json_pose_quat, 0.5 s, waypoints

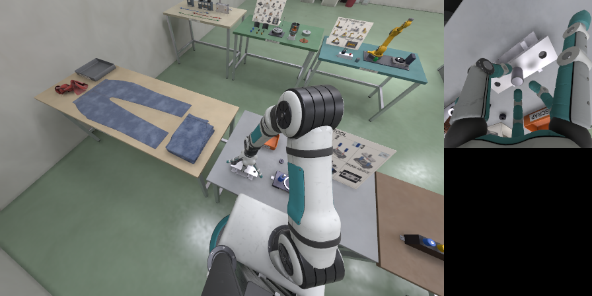R 416 246 939, 0 0 -100, 100 -2 0, 45, tips 0 -31 146, 107 -35 135, 18 25 146, -18 25 147, -111 -36 131. Base. Camera 4 218 1790, 46 22 -86, 42 -91 0
{"arm": {"position": [0.416, 0.246, 0.939], "rotation": [0.002, -0.713, -0.701, 0.000], "gripper": 0.045, "thumb": [0.000, -0.031, 0.146], "index": [0.107, -0.035, 0.135], "middle": [0.018, 0.025, 0.146], "ring": [-0.018, 0.025, 0.147], "little": [-0.111, -0.036, 0.131]}, "base": [0.000, 0.000, 0.000]}

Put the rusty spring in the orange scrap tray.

{"arm": {"position": [0.419, 0.183, 0.999], "rotation": [0.003, -0.713, -0.701, 0.001], "gripper": 0.046, "index": [0.110, -0.036, 0.131], "ring": [-0.019, 0.025, 0.146], "little": [-0.113, -0.037, 0.129]}}
